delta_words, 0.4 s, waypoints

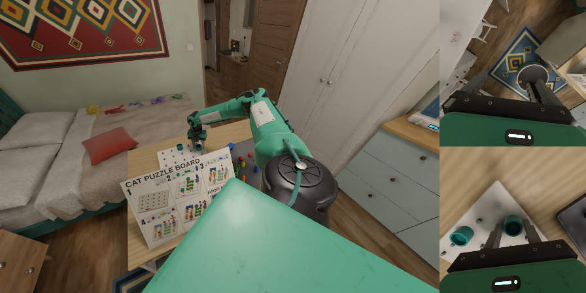R -137 655 700, -1 100 0, 100 1 -9, 49. L -644 249 -195, 0 100 0, 57 0 82, 110. Base. Head -55 43. Camera 697, 0 68 73, 100 0 0

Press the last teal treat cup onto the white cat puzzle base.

R right 1 up 6 tipaway 0 open 2 L left 1 down 1 tipaway 0 B500500500
